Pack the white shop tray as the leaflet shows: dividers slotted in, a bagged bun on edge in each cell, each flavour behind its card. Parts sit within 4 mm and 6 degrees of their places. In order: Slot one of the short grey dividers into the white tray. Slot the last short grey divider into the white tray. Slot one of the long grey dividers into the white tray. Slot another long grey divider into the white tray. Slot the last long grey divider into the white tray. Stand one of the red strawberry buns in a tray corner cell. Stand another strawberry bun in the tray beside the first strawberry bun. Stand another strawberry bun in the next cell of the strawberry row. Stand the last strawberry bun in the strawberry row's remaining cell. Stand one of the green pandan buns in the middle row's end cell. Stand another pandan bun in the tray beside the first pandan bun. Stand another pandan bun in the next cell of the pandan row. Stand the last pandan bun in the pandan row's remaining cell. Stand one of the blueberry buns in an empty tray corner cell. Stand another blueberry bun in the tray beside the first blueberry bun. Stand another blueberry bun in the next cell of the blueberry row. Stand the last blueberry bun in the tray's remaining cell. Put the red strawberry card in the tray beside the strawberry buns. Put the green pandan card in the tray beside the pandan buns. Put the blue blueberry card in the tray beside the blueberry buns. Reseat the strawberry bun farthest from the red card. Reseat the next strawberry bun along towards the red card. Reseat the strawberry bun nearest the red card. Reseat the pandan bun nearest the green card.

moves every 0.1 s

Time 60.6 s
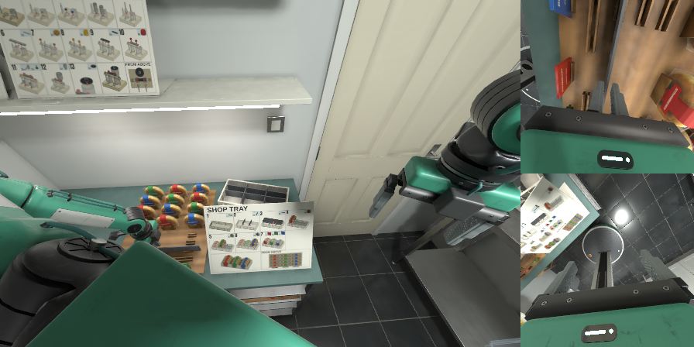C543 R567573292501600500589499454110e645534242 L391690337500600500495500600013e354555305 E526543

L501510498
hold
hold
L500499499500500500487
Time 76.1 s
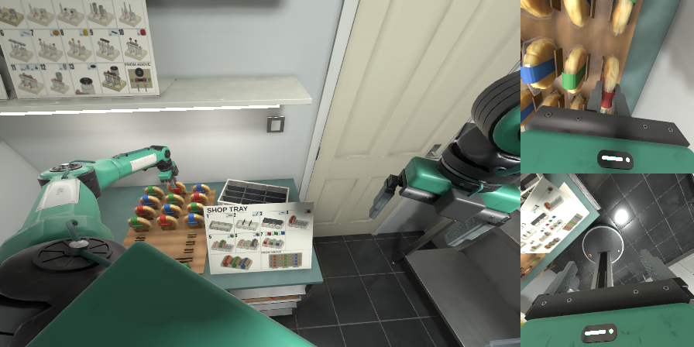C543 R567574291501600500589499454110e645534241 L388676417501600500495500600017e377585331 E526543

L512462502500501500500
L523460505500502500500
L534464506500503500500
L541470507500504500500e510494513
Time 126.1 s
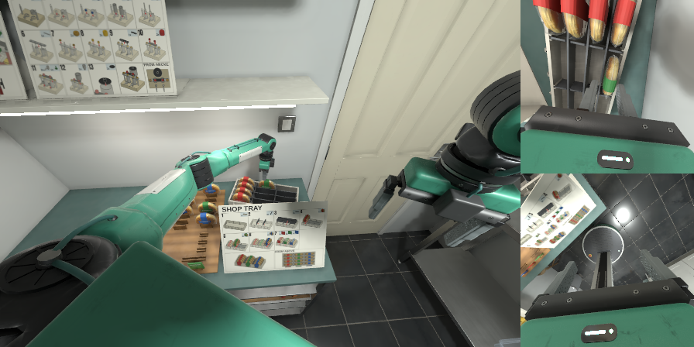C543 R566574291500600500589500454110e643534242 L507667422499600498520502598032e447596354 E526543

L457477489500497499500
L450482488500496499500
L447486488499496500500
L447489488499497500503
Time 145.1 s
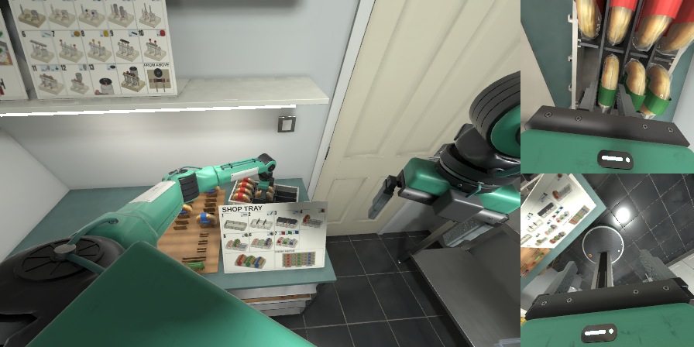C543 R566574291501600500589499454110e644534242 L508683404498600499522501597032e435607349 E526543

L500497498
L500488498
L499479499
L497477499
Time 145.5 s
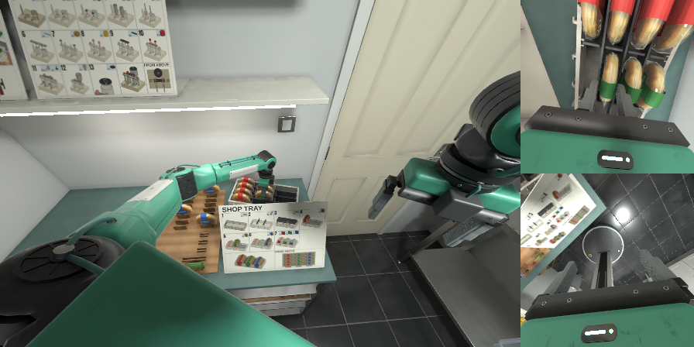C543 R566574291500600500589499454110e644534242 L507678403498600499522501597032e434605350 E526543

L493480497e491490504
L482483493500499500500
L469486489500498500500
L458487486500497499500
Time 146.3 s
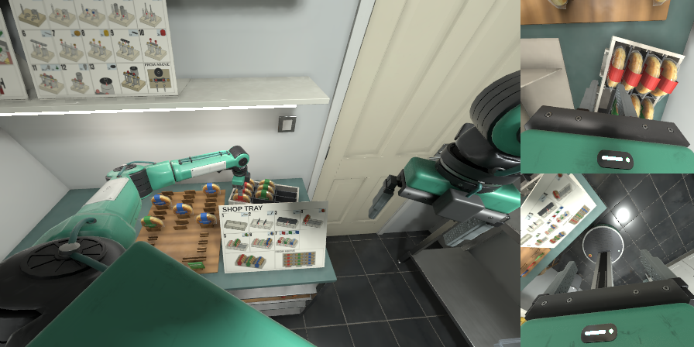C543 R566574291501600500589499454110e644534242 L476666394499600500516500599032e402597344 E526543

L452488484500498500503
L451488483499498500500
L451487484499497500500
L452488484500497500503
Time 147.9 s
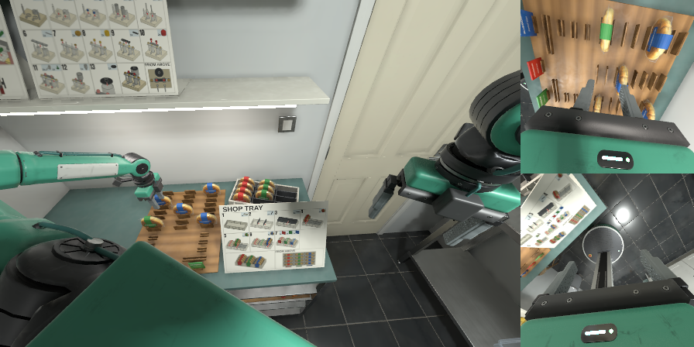C543 R567574292501600500589499454110e645534242 L389657371500600500499500600044e354549303 E526543

L453510487500497500500
L460515489
L468521490500498500500
L481521494
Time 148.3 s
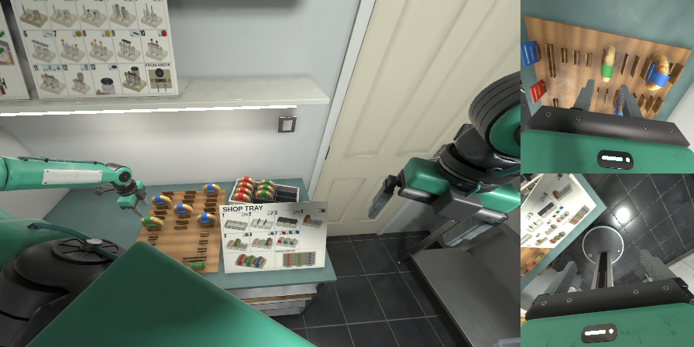C543 R567574292501600500589499454110e645534242 L373665368501600500495500600044e353547300 E526543

L492518497
L498510498
hold
L500499498
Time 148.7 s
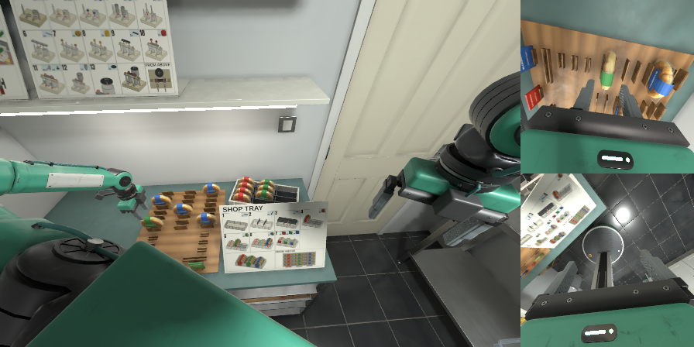C543 R567574292501600500589499454110e645534242 L372669367501600500495500600044e353549302 E526543

hold
hold
hold
L501498499
L502498499
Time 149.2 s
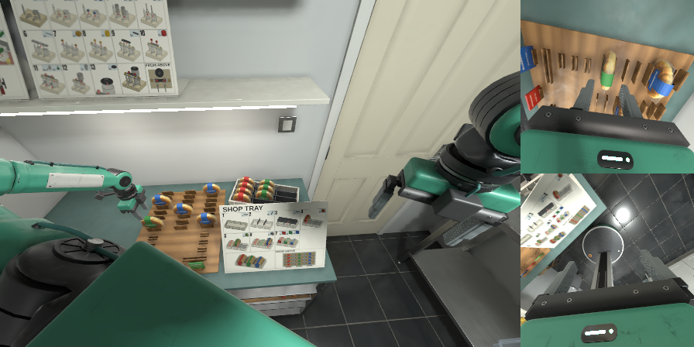C543 R567574292501600500589499454110e645534242 L372669368501600500495500600044e353549302 E526543

hold
L501499498
hold
hold
L501510499501500500497
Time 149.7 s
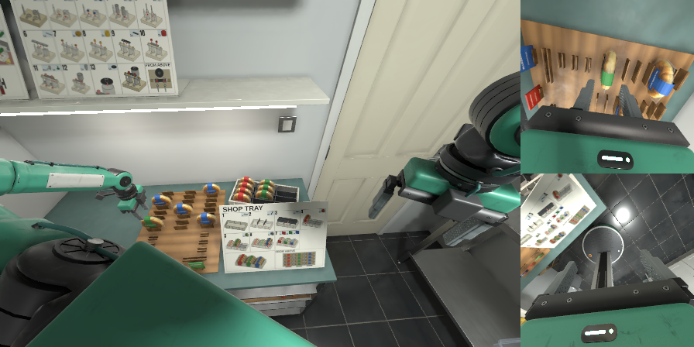C543 R567574292501600500589499454110e645534242 L372669368501600500495500600044e353549302 E526543

L501521499
L501526499
L500526500
L500524499500500501500
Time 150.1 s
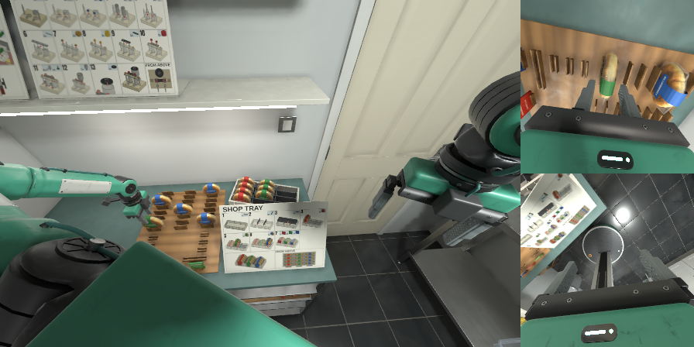C543 R567574292501600500589499454110e645534242 L372680368501600501495499600041e355555306 E526543

L500518498
L500509498501500501497
L501502499501500500497
hold
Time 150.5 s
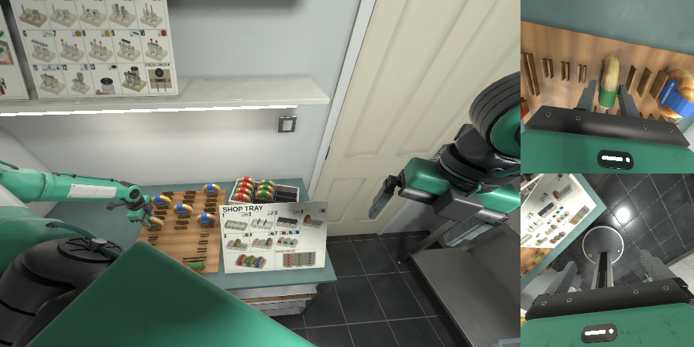C543 R567574292501600500589499454110e645534242 L372685368500600501495499600038e356559308 E526543

L500498499500500500477
hold
L501499499
hold
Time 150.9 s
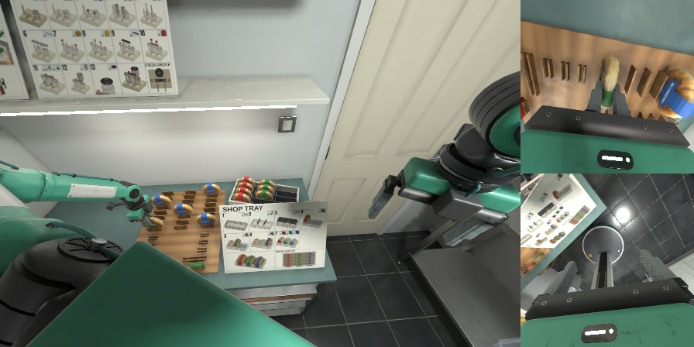C543 R567574292501600500589499454110e645534242 L372685368500600501495499600017e356559308 E526543

L501497498
L500488498
L500477499
L502470499
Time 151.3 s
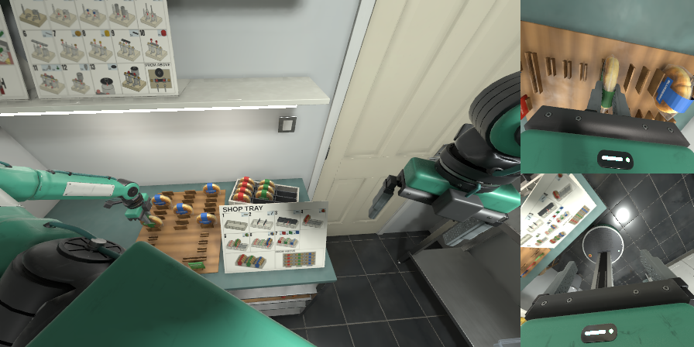C543 R567574292501600500589499454110e645534242 L372681368500600501495499600017e355556306 E526543

L505467499
L515467502
L527468506500501500500
L539471509500503500500
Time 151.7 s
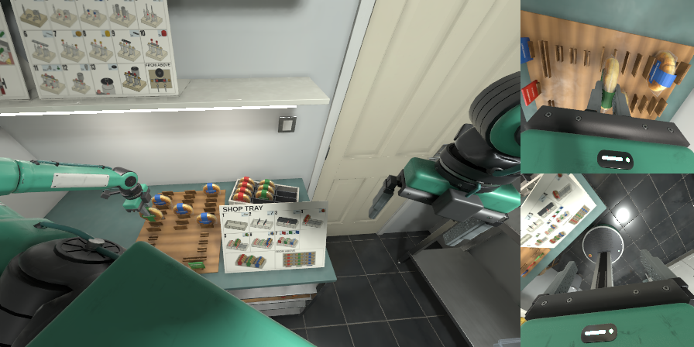C543 R567574292501600500589499454110e645534242 L378667369500600502496498600017e354549303 E526543

L547476510499503500500
L551481510499503500500
L552484511500503500500
L552487511500503500500
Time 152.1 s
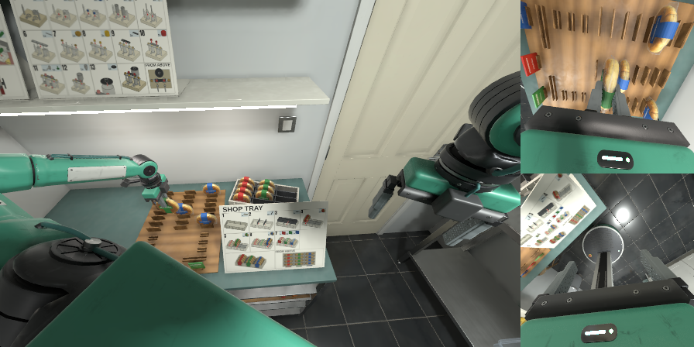C543 R567574292501600500589499454110e645534242 L400658374500600501501499600017e355555306 E526543

L552489511500503500500
L553490510500503499500
L554490510500503499500
L554490510500503500500
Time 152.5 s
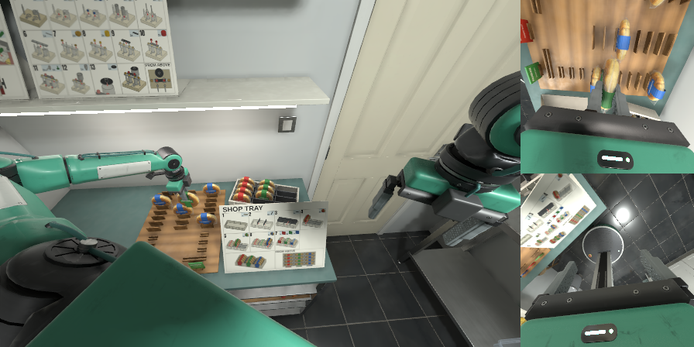C543 R567574292501600500589499454110e645534242 L423654378500600501505499600017e360567315 E526543

L553492510500503500500e524528530
L554492510500503500500
L554492511501503500500
L553494510500503500500
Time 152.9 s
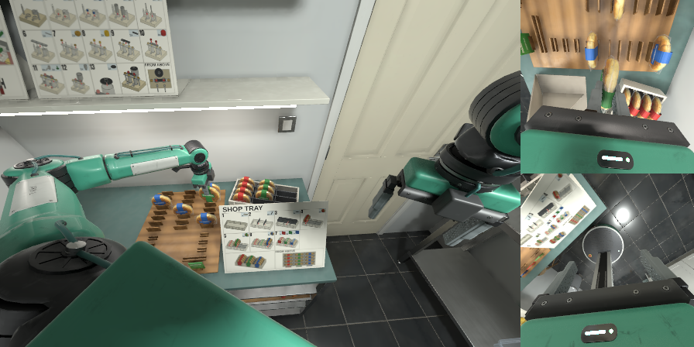C543 R566574292501600500589499454110e644534242 L443651382500600500509500600017e372578328 E526543

L554493510500503500500
L553494510500503500500
L553495510501503500500
L554497510501503500500
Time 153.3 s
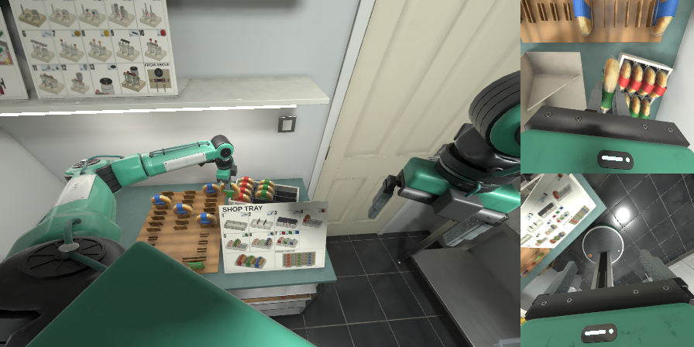C543 R566574291501600500589499454110e644534242 L469648387500600500514500599017e389588340 E526543

L554498510500503500500
L554501510500503500500
L553504510501503500500e550510520
L548509509501503500500e547508516
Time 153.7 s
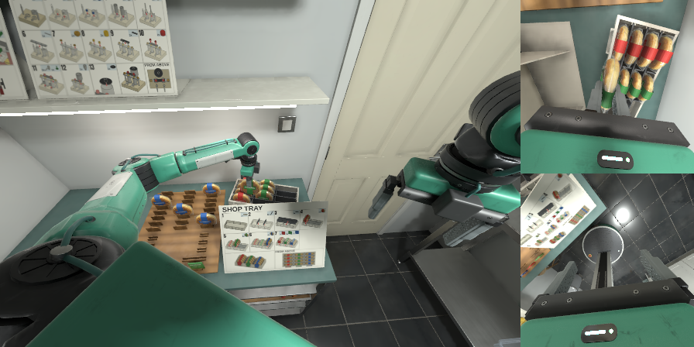C543 R566574291501600500589499454110e644534242 L493650392500600500519500598017e409594349 E526543

L541514507500503500500
L527518504
L514517502501501499500
L504510500
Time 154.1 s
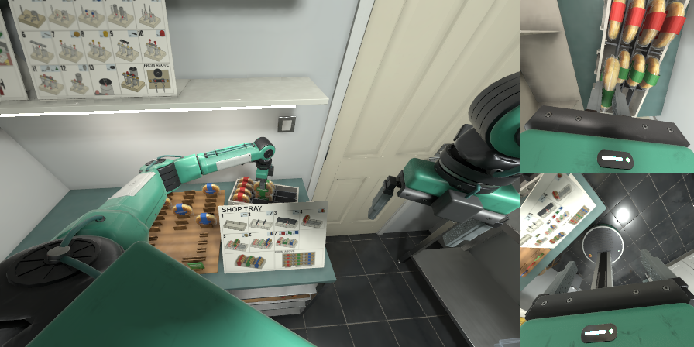C543 R566574291500600500589499454110e643534242 L505657394500600500522500598017e422598351 E526543

hold
hold
L499499499
hold
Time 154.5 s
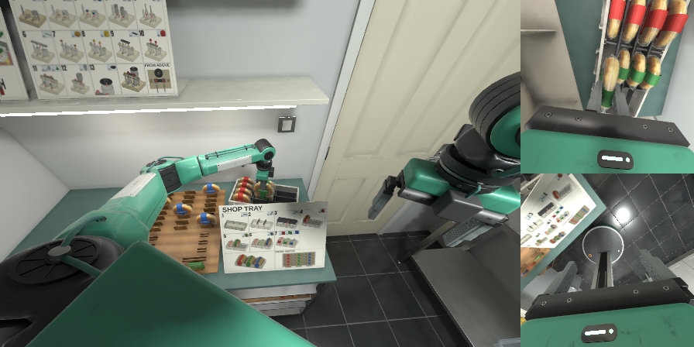C543 R566574291501600500589499454110e644534242 L506658394500600501522499598017e422598351 E526543

L500499499
hold
L499499499
hold
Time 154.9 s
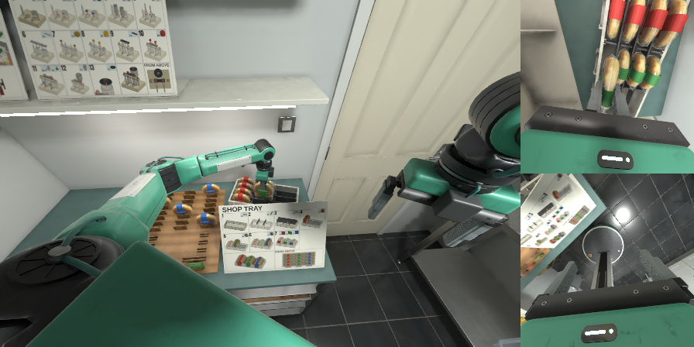C543 R566574291501600500589499454110e644534242 L506658394500600501522499598017e422598351 E526543

hold
hold
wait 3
L500506498499500501500
L499514497498500502500
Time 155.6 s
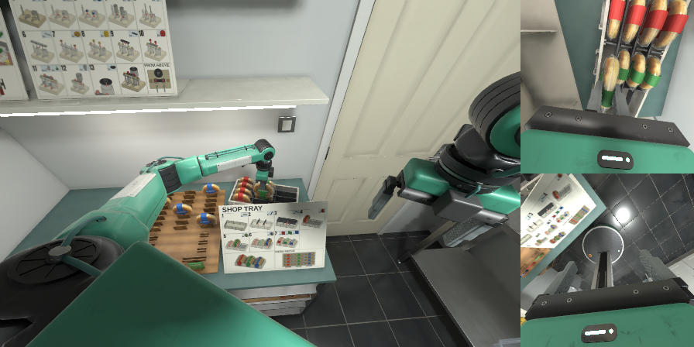C543 R566574291501600500589499454110e644534242 L506659394500600500522500598017e423599351 E526543

L499523497498500502500
L500530498
L499534499
L499533499500500500505
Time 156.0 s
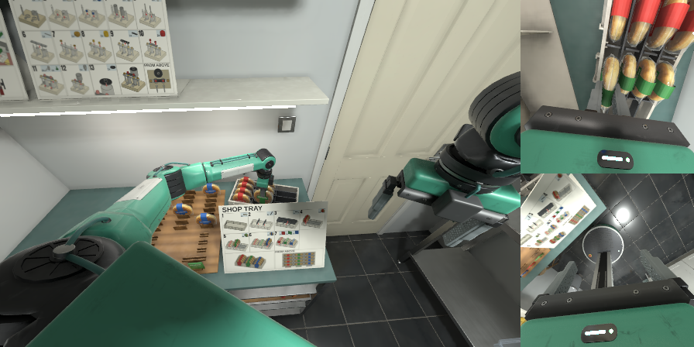C543 R566574291501600500589499454110e644534242 L506672394498600498522503598017e425604349 E526543

L499526498
L500521498
L500514499
L499510499
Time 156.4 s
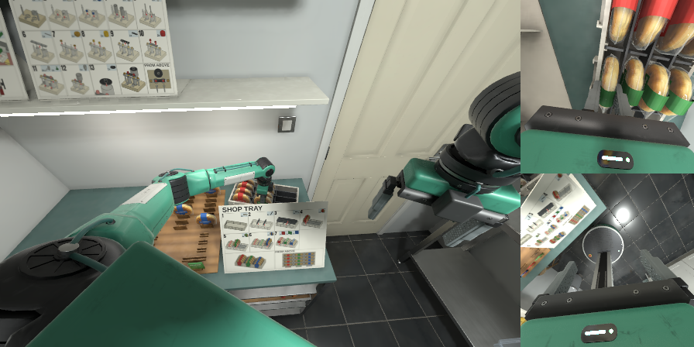C543 R566574291501600500589499454110e644534242 L506682394498600498522503598022e428608347 E526543

L500504499
hold
hold
L499499499501500500510
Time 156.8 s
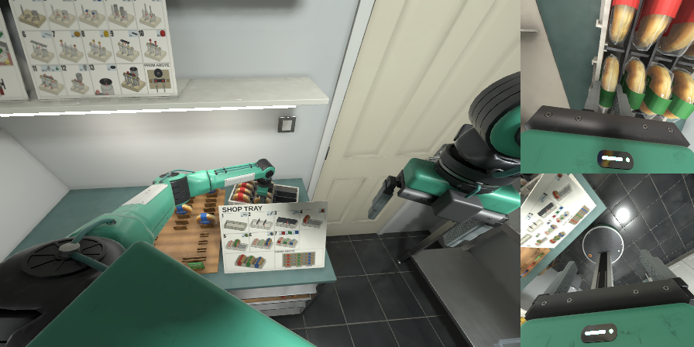C543 R566574291501600500589499454110e644534242 L506683394498600498522503598022e428608347 E526543

hold
L500499499500500500500
hold
L500497499
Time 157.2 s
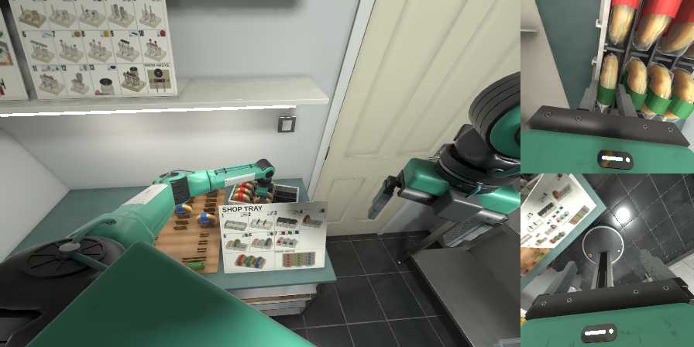C543 R566574291501600500589499454110e644534242 L506684394498600498522502598032e428608347 E526543

L500488499
L499477500e497489506
L497471500
L493470501500499500500
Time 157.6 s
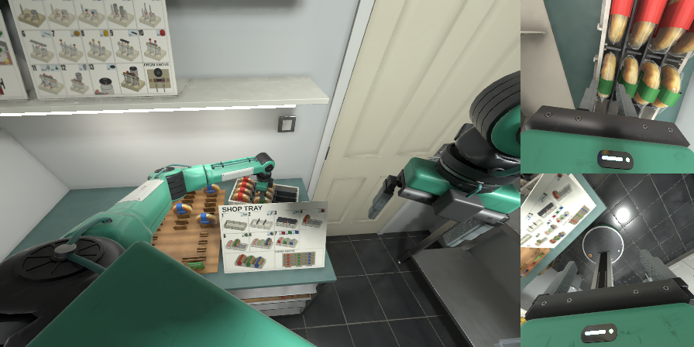C543 R566574291500600500589499454110e644534242 L505674394498600498522502598032e426604349 E526543

L482470505500498500500
L469472509500497500500
L459476513500496499500
L453481514500495499504
